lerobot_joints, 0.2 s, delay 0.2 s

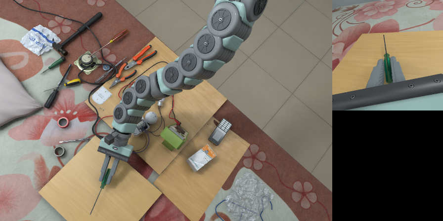R joints 82 -8 -24 12 7 -18 52, 647 173 60, 74 46 -50, 52 -85 0, 17. Torso joints 248. Base. Camera 601 297 1013, -29 -19 -94, -77 62 11
{"j1.pos": 82.2, "j2.pos": -8.4, "j3.pos": -23.6, "j4.pos": 12.1, "j5.pos": 7.2, "j6.pos": -18.2, "j7.pos": 51.7, "grip.pos": 15, "t1.pos": 248.1, "forward.pos": 0.0, "left.pos": 0.0, "turn_left.pos": 0.0}

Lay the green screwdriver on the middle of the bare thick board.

{"j1.pos": 85.8, "j2.pos": -6.5, "j3.pos": -21.2, "j4.pos": 8.9, "j5.pos": 12.7, "j6.pos": -16.1, "j7.pos": 48.5, "grip.pos": 1, "t1.pos": 248.1, "forward.pos": -0.1, "left.pos": 0.0, "turn_left.pos": 0.0}
